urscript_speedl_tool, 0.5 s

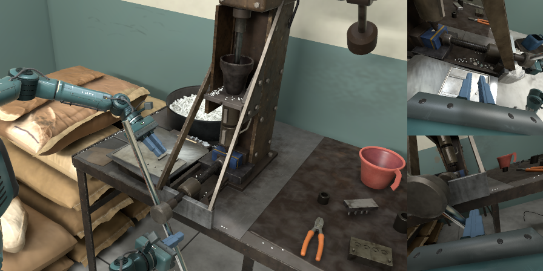R -23 801 816, 62 14 77, 78 1 -62, 0. L -104 689 1093, 70 58 -42, -52 0 -86, 16. Base. Camera 800, 3 49 87, 100 -6 0

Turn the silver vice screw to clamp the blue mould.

speedl(in_tool([0.012, -0.227, -0.020, 0.00, 0.00, 0.00]), a=5) # right
rq_move(255) # right
speedl(in_tool([0.000, 0.000, 0.000, 0.00, 0.00, 0.00]), a=5) # left
rq_move(218) # left
set_base([0.000, 0.000, 0.000])
